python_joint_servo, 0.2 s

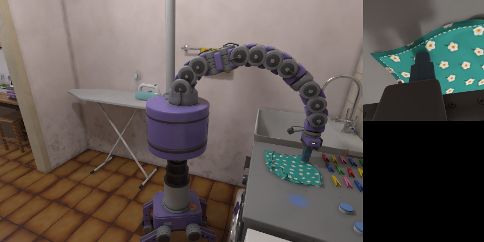R joints 18 24 6 14 -5 16 -8, 595 -278 874, 0 0 -100, -33 -94 0, 0. Torso joints 184. Base. Camera -92 -1059 1401, 10 92 -37, 99 -10 1
arm.servo_j([0.319, 0.426, 0.110, 0.249, -0.086, 0.285, -0.138])
arm.gripper.move(0.000)
torso.move(0.184)
base.move(0.000, 0.000, 0.000)

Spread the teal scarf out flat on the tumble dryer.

arm.servo_j([0.325, 0.397, 0.108, 0.262, -0.104, 0.296, -0.125])
arm.gripper.move(0.015)
